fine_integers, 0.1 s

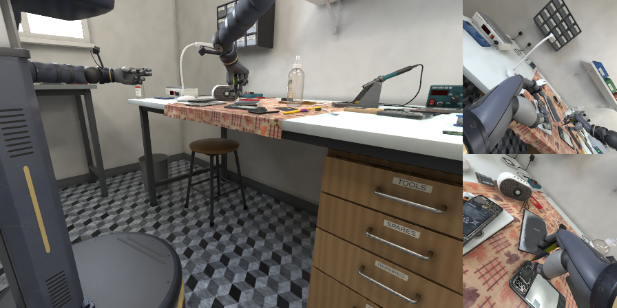R 586 -168 818, 16 2 -99, 98 7 16, 18, tips 15 30 124, 24 64 125, 7 63 125, -10 43 58, -23 42 52. L 470 229 905, 29 -96 0, -96 -29 0, 35, tips 15 -22 124, 24 -72 125, 6 -72 125, -10 -40 66, -22 -39 59. Base. Camera -283 -670 856, 82 49 -29, 52 -86 0
58626,-16773,81822,20706,22151,1927,1844,1464,3008,12387,2422,6412,12541,680,6292,12496,-1005,4298,5782,-2251,4204,5158,47009,22913,90481,14230,-10570,14262,3488,1545,-2207,12413,2363,-7196,12524,604,-7195,12531,-975,-3993,6571,-2161,-3854,5926,0,0,0

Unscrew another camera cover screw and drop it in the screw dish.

58667,-16661,81324,24229,17886,1541,2461,1520,2756,12386,2373,6689,12544,631,6726,12498,-1005,4132,6246,-2146,3919,5608,47130,22924,90406,14236,-10562,14253,3458,1557,-2207,12440,2359,-7149,12521,601,-7200,12528,-978,-3987,6569,-2138,-3901,5872,0,-3,4
